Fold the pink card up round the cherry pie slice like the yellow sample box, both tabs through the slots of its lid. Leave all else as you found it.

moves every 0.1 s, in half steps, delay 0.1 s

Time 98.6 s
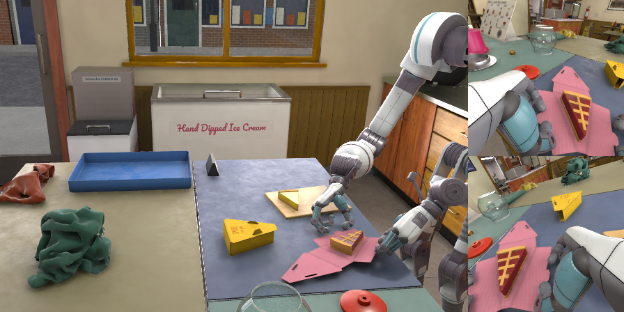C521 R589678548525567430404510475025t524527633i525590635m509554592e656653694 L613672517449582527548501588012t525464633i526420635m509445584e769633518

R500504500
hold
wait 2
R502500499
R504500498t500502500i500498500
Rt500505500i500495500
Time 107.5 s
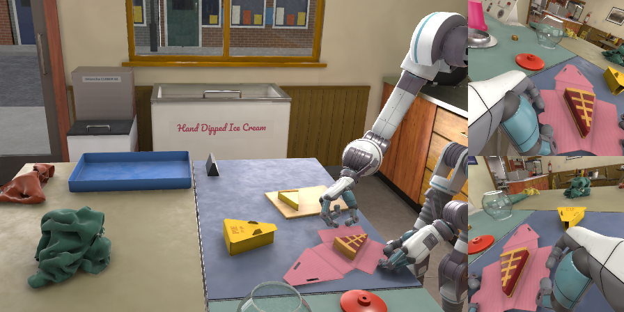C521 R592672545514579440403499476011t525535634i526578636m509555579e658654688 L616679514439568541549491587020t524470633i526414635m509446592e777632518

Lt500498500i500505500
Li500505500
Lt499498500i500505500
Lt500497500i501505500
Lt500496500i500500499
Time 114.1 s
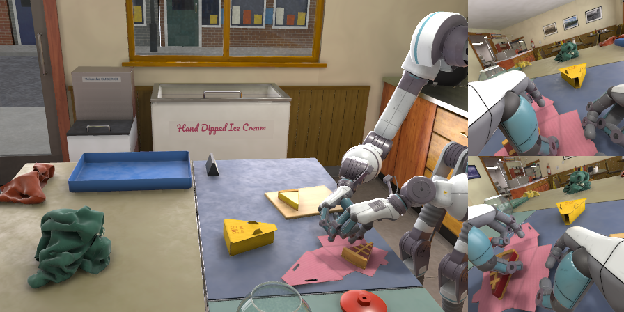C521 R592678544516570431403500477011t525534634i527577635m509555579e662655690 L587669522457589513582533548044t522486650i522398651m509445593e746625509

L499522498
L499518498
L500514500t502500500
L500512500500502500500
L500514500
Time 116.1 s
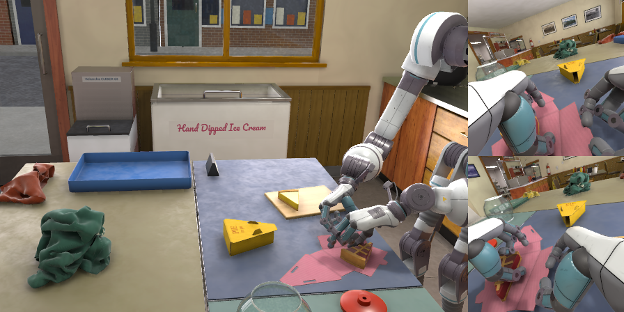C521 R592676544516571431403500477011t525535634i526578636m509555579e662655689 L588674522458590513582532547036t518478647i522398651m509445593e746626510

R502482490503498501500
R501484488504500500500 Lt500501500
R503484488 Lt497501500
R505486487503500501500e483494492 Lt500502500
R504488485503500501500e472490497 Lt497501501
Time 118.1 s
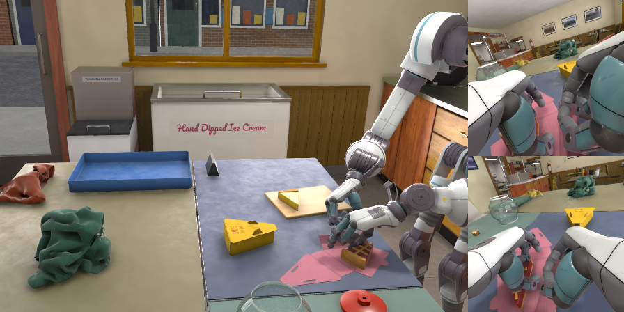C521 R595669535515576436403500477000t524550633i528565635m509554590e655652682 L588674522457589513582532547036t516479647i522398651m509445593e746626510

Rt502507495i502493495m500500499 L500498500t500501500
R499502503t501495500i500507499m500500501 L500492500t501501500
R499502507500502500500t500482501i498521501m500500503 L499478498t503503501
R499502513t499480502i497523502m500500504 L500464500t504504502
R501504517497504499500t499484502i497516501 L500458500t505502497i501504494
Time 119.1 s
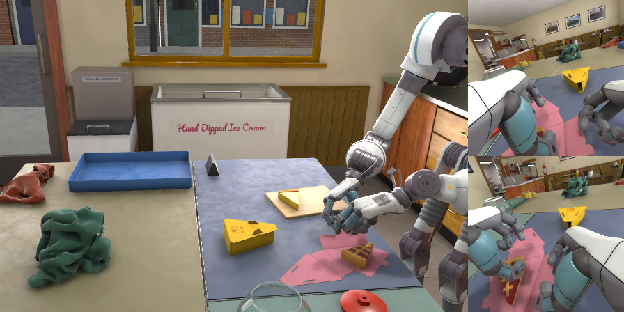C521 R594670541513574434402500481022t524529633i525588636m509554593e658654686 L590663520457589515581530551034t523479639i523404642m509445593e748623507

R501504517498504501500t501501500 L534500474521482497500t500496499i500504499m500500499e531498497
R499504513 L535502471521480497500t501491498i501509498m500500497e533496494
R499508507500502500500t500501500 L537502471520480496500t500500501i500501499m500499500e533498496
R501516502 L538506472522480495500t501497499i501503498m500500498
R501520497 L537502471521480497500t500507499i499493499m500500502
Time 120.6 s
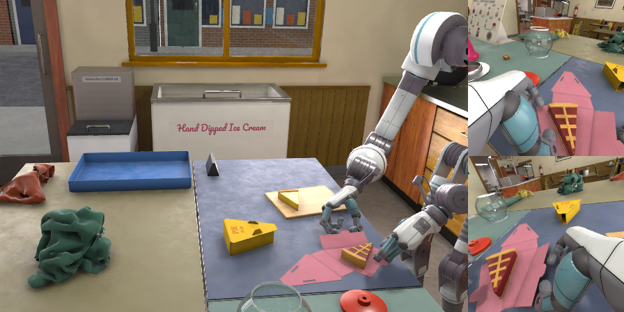C521 R594678544511574433401500484020t524530633i525587635m509554593e662655689 L610671507453582533557500582032t524478637i524406638m509445593e767624508

L500514500
L502506499
L500502500
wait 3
R501500497 L500502500499500498500
L497506499498500496500
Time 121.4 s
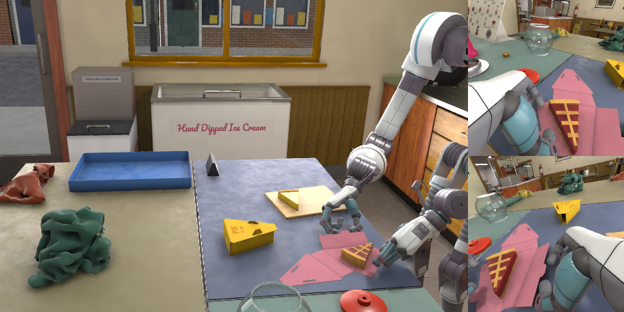C521 R594678544511574433401500484020t524530633i525587635m509554593e662655689 L610674507453582532557500582032t524478637i524406638m509445593e766625510

R500500496 L494510501495504493500
R500500496 L490514502492506491500
R500500496 L487514501491506489500
L487514501491506489500
R499500498 L490512502493506490500
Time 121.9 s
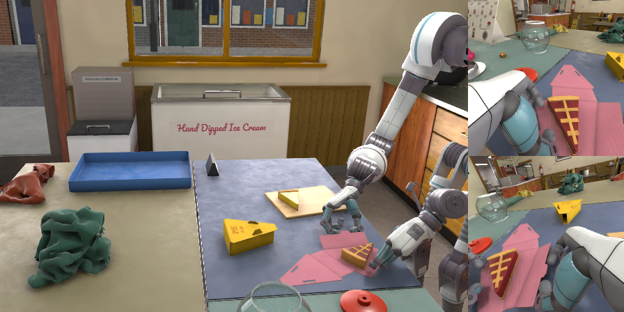C521 R594678543511574433401500484020t524530633i525587635m509554593e663655688 L608676506459586530559500581032t524478637i524406638m509445593e762625509

L495506502
L495502504
L495502509
L492500512
L491498515
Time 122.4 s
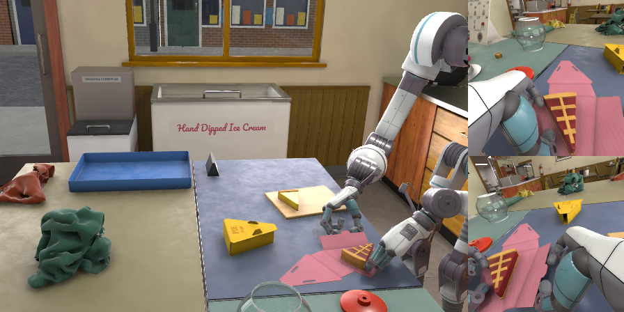C521 R594678543511574433401500484020t524530633i525587635m509554593e663655688 L607678507464589528561500579032t524478637i524406638m509445593e758625509

L491498515
L491500515
L491500515
L490500513
L490500513
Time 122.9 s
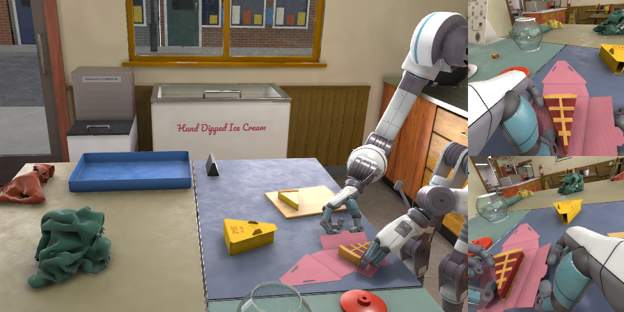C521 R594678543511574433401500484020t524530633i525587635m509554593e663655688 L604678512464589528561500579032t524478637i524406638m509445593e755627511

L492500512
L492500512e492500501
L494500511
L495500509
L498502505499500498500
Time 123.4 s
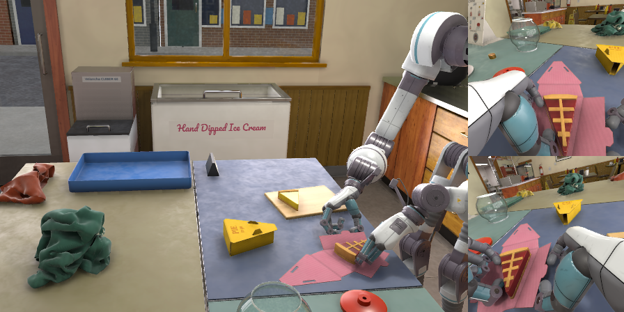C521 R594678543511574433401500484020t524530633i525587635m509554593e663655688 L602678514464589528561500579032t524478637i524406638m509445593e754628511

R500498500 L502500499
R500494500 L505498496t501498497i501501497
R501488502503502501500 L513498490t500495497i501505497
R499482503505502502500 L520496487
R501478502507500501500 L526496484502500504500t500497499i501504499
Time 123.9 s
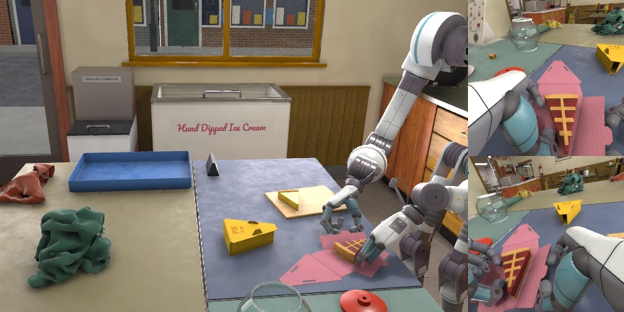C521 R594677543510574434401500485020t524530633i525587635m509554593e662655687 L603678514465589528561500579027t524475634i525409636m509445593e755627511

R500480500507500501500 L528496483505498507500i500504500
R500490496507500501500 L530500485509496511500i500503500
R501496488507500501500 L533504490512494517500i500501500
R503500481507500501500e478492484 L538506488515492520500t500492498i501508497m500500498
R504502479507500501500e469488485 L541506489516492521500t500499500i500500499m500500501
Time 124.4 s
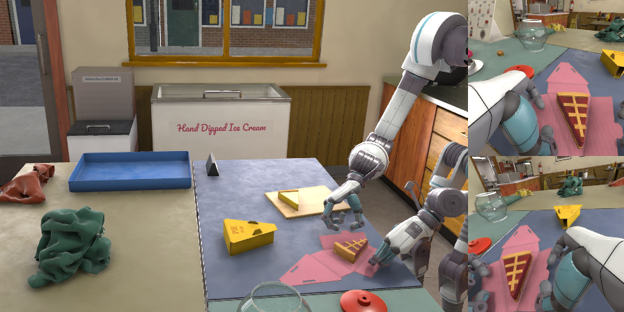C521 R594674542509578438401499485020t524530633i525587635m509554593e661654684 L610677511457585531559500581023t524473633i525413635m509445593e765627511

R500504485507500501500e470488491 L535504491514494518500t500499500i500498500m500500501
R500504489e476490495 L525506493511496515500t500502501m500500501
L514506496i500499501
L508512499502498504500
hold
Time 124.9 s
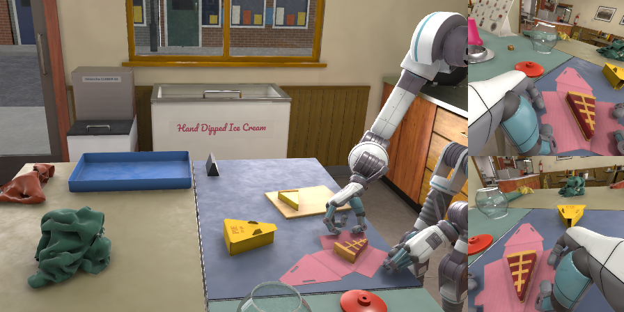C521 R595674539508581442401499485020t524530633i525587635m509554593e655652682 L618679509444574537555500583020t524470633i525413635m509445593e778627514

L502506499
L500502500
hold
hold
hold
R500502500
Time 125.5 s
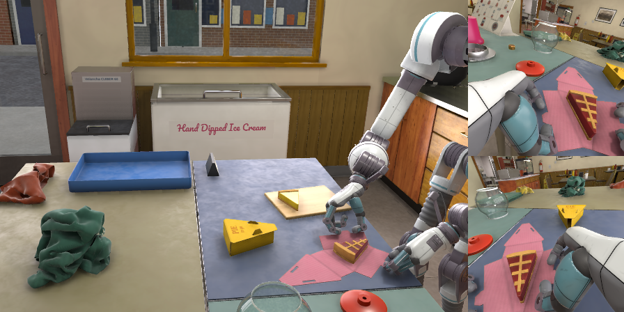C521 R595674539508581442401499485020t524530633i525587635m509554593e655652682 L618679509443573537555500584020t524470633i525414635m509445593e778628515

R500504500 L500502500503500501500
R501506502
R501506502 L497504499502502504500
R501506502 L497504499502502504500
R499506503 L497504499
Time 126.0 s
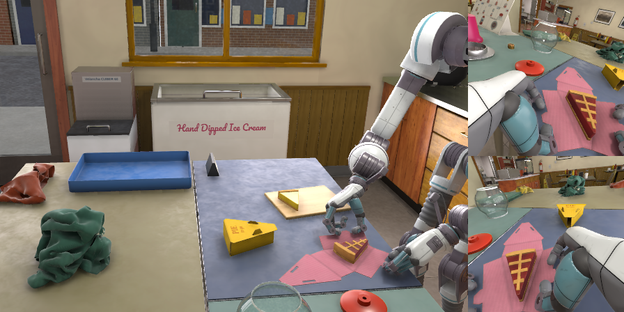C521 R595675539508581442401499485020t524530633i525587635m509554593e655652683 L618680509442572538555500583020t524470633i525414635m509445593e778628515

R500506504 L497502499501500502500
R500508504
R499508503
R499508503
R501508502
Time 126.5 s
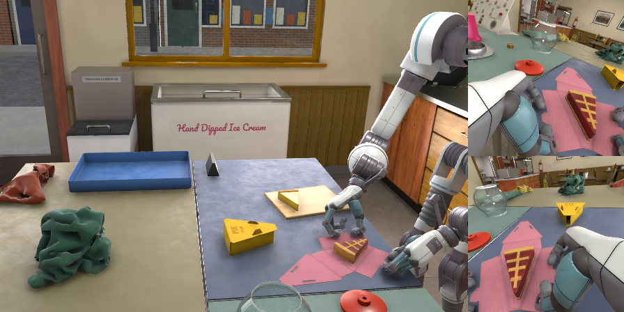C521 R594677540508581442401499485020t524530633i525587635m509554593e656652683 L617680509441571539555500583020t524470633i525414635m509445593e778628515

R501506502
R501504502
hold
R500502500
hold
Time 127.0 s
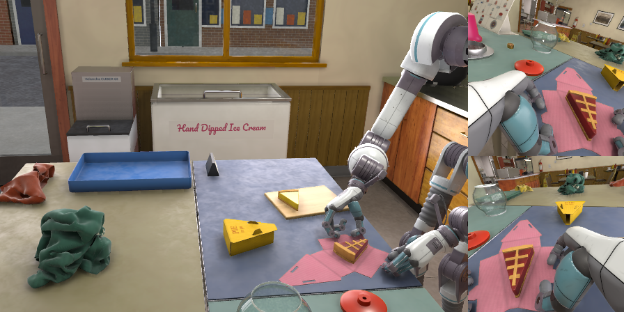C521 R595679540508581442401499485020t524530633i525587635m509554593e656653684 L617680509441571539555500583020t524470633i525414635m509445593e778628515

hold
R500502500
R500504500
R500508500t501500500
R500508500
R500508500
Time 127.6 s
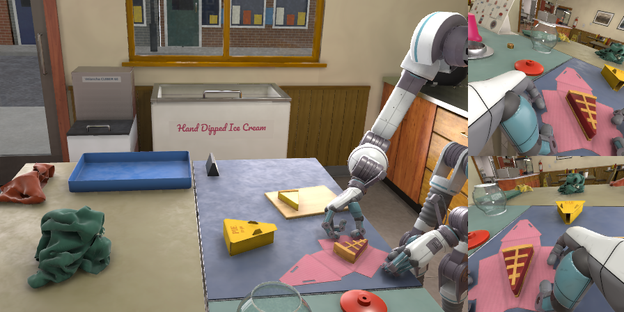C521 R595679540508581442401499485020t524530633i525587635m509554593e656653684 L617680509441571539555500583020t524470633i525414635m509445593e778628515

R500506500
hold
Rt499499500
R498502501
hold
Rt499499501
hold
Lt500502500i500498500
R500498500t498500501 Lt500503500i499497500
R500494500
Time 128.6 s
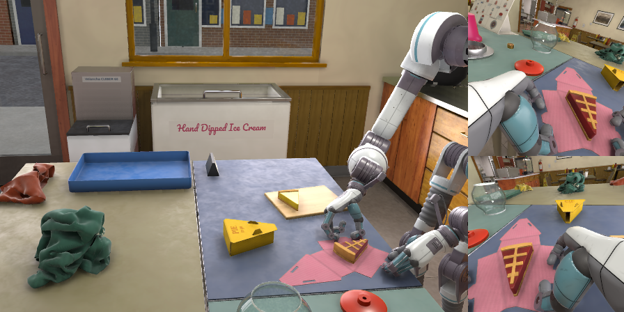C521 R594680540509581442401499485020t525530633i526587635m509554593e657653684 L617680509441571539555500583021t524471633i525413635m509445593e778628515

R501488497t498500500
R500482496t500498500i500501500
R501478493t501495499i499505499e489496494
R501476493t500492504i498508504e488494492
R502474490t497490510i498507508e493496490
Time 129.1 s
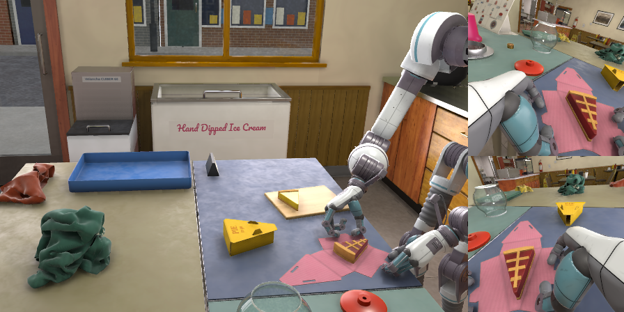C521 R595677540508581442401499485023t524528634i525588635m509554593e656652683 L617680509441571539555500583025t524473633i525411635m509445593e778628515

R503470488t496490514i497510514e494496485
R508466488t499491514i498507514e489496485
R508460488t501491509i499511509e474488492
R507460486502498499500t503491504i500510504e470486491
R503466486503496501500t503488502i500511502e475486487
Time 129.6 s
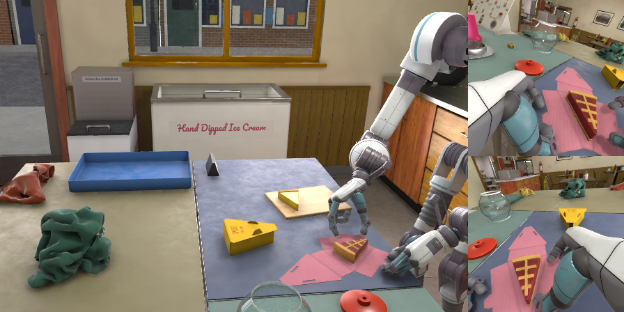C521 R596668537508581442401499485047t521512652i521604653m509554593e652651681 L617680509441571539555500583025t524473633i525411635m509445593e778628515

R504478483504490500500t502489501i500511501
R503488481505486502500t501487500i500510500 L497498499
R499496478505482502500t497489499i500510499 L494498501
R497500477507478501500 L491496504
R494500476507478501500 L489496505
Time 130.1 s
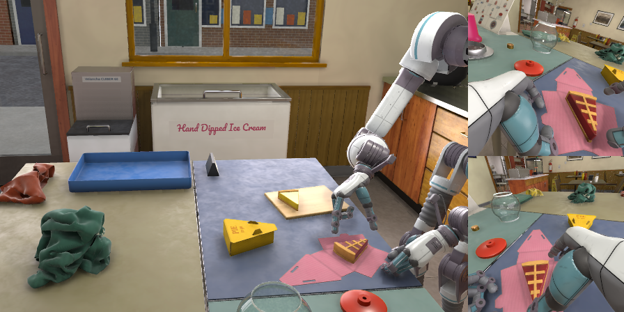C521 R597663532513583446403498475075t523493653i521623655m509554593e645647677 L617680509441571539555500583025t524473633i525411635m509445593e777629515

R498500477507478501500 L488496503
R499502478507478501500 L492502501
R498498477507478501500 L496504502
R498502477507480501500 L499508503
R497500479507480501500 L498508501e498498496
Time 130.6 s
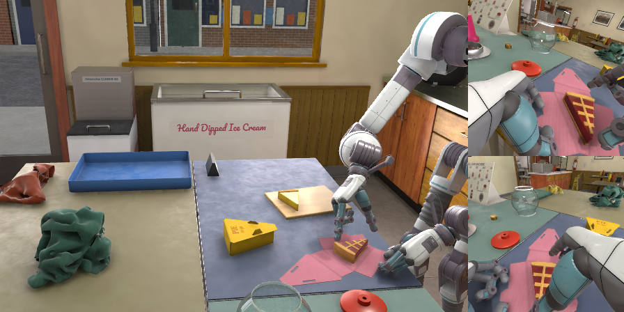C521 R597663526521587455410499456080t521490653i521626654m509554593e635641673 L615680509441571539555500583025t524473633i525411635m509445593e775629515

R499500483505484502500 L500508500e498496495
R499502487503488503500 L500506500e499498498
R500504491503492501500 L501506502502500499500e501502502
R498510496
R499512498
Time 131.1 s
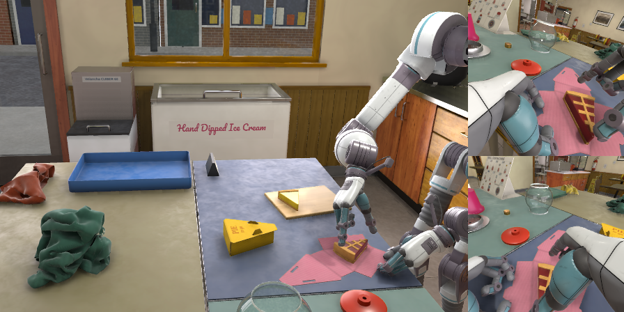C521 R597664522525589463417500444080t521490653i521626654m509554593e630636669 L614681510441571539555500583025t525473633i525411635m509445593e775629515

R500512500 Lt499501500
R500510500 Li500499500
R500508500
hold
Li500499501
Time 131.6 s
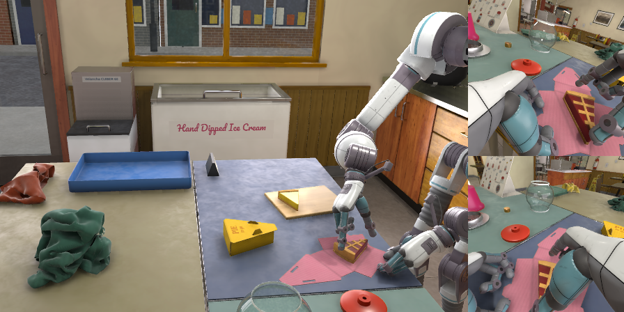C521 R597667522525589463417500444080t521490653i521626654m509554593e631637669 L614681510441571539555500583025t525473633i525410635m509445593e775629515

hold
Lt498500501
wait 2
R500504500 Li499500501
R500510500e497498503
R498518501
R498522501 Lt499501500
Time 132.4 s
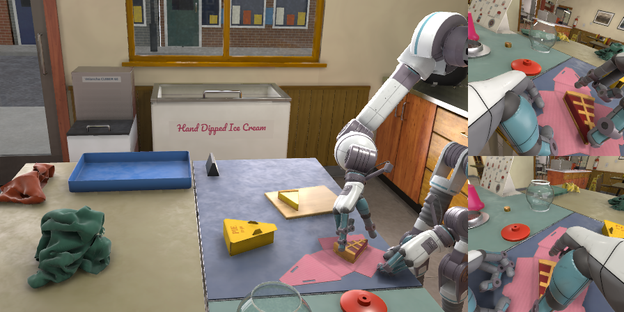C521 R597668522525589463417500444080t521490653i521626654m509554593e631637669 L614681510441571539555500583025t524473634i525410635m509445593e775629515

R501524502
R501524502
R499522503
R498520501 Li500499500
R500514500
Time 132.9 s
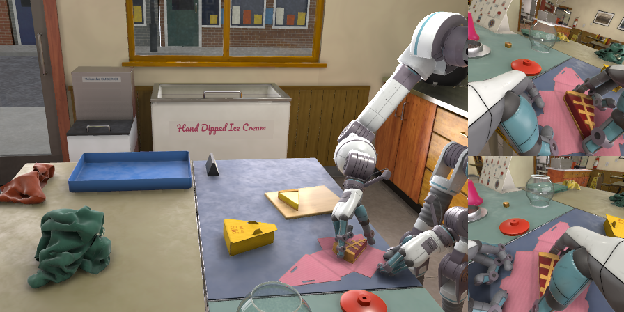C521 R597675523525589463417500444080t521490653i521626654m509554593e632638670 L614681510441571539555500583025t524474633i525410635m509445593e775629515

R500514500
R500512500
Li499500500
R500508500i500498500
Ri500497501
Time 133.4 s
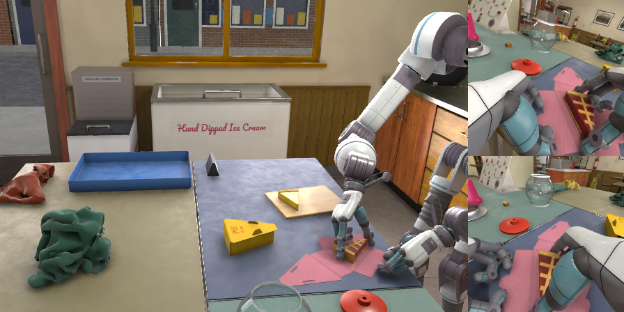C521 R597676523525589462417500444081t522489652i522627653m509554593e633638670 L614681510441571539555500583025t524473633i525410635m509445593e775629515

Rt499502500i499498501
hold
Lt499501500
Rt499503500i499497501m499500500 L500508500
Rt499504501i499497501 Lt500499500i500502500
Rt499506501 Lt500496500i501505500
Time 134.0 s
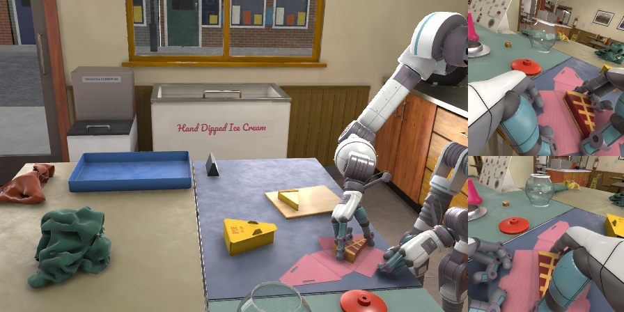C521 R597676523525589462417499444080t522490652i522627654m508554593e633638670 L614681510441571539555500583025t524474633i525410635m509445593e775629515

Ri499497501
Rm501500500 Lt499496500i500505500
L498506501t499497500i500505500
Rt500504501 Li500505500
Ri500496501 Lt499497500i500505500
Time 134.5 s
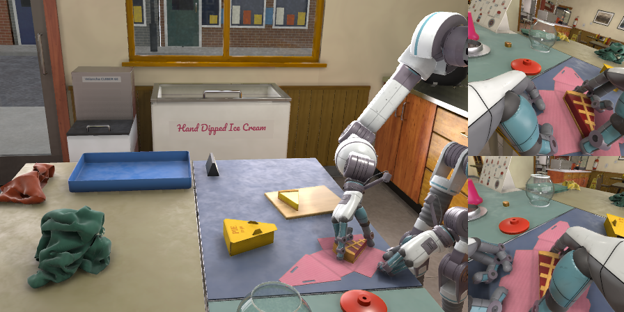C521 R598676523525589462417499444078t521491652i521627654m509554593e633639670 L614681510441571539555500583016t525469633i526419635m509445593e775629515

Lt499497500i500505500
Lt499496500i500505500
Lt499496500i501505500
Rm499500500 Lt499498499i500502499m500500499
Lt500495498i501505497m500501496
Lt500492497i502508496
Lt500493497m500500496
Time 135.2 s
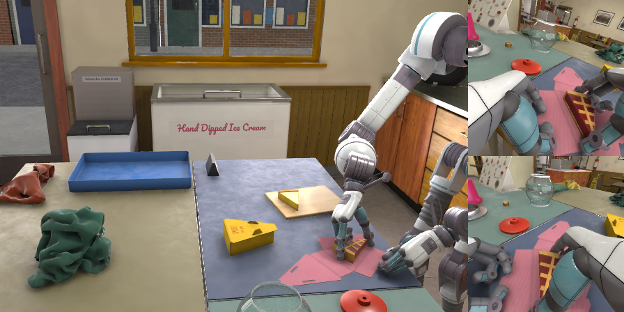C521 R597676523525589462417499444078t522492652i522625654m508554593e633638670 L614681510441571539555500583012t525466633i526422636m509446592e775629515

Li501508496m500500496
Rm501500500 Lm500500496
Ri500498500 Lm500500496
Ri500497500
Ri500496501 Lm500500496
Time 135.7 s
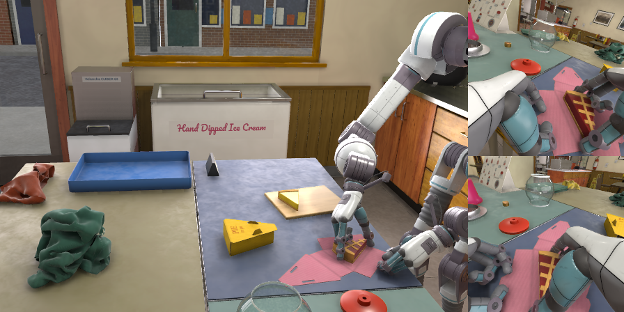C521 R597676523525589462417499444077t522492652i522625654m509554593e633638670 L614681510441571539556500583012t525466633i526422636m509446585e775629515

Ri500496501
Ri500494502 Lm500500496
Ri500492502
Ri500491502 Lm500499498
Ri500490502m499500500
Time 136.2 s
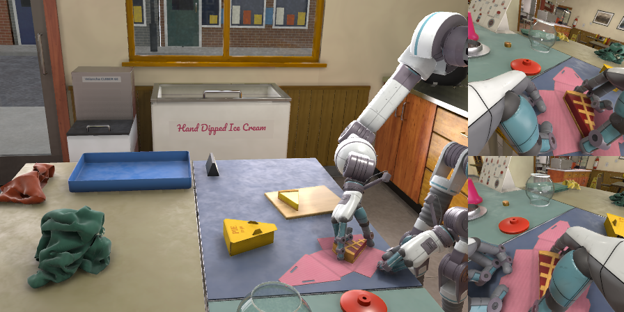C521 R597676523525589462417500444075t522492652i522621655m508554593e633638670 L614681510441571539556500583012t525466633i526422636m509445579e775629515

Ri500490502
Ri500490502
Ri500490502m500501501
Ri500490502
Ri500490502
Ri500490502
Rm501500500
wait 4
Ri500492501
Ri500493501
hold
Rm499500500
